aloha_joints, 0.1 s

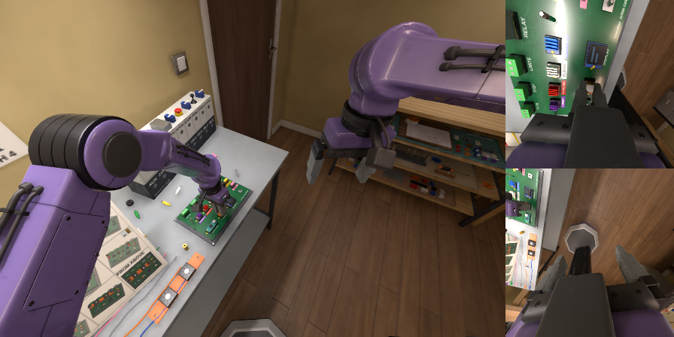R joints 163 44 45 117 -10 -104 83, 381 -186 1241, 0 0 -100, 0 -100 0, 94. L joints 122 -10 11 88 16 -43 -12, 511 97 908, -8 -11 -99, -54 -83 13, 14. Torso joints 830. Base. Camera 129 -4 1545, 68 -3 -74, -5 -100 0
[2.136, -0.171, 0.197, 1.528, 0.280, -0.755, -0.202, 0.15, 2.850, 0.771, 0.791, 2.047, -0.176, -1.808, 1.451, 1.00, 0.830, 0.000, 0.000, 0.000]

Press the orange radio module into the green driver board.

[2.108, -0.174, 0.192, 1.510, 0.277, -0.746, -0.206, 0.00, 2.845, 0.768, 0.792, 2.041, -0.177, -1.808, 1.448, 1.00, 0.830, 0.000, 0.000, 0.000]
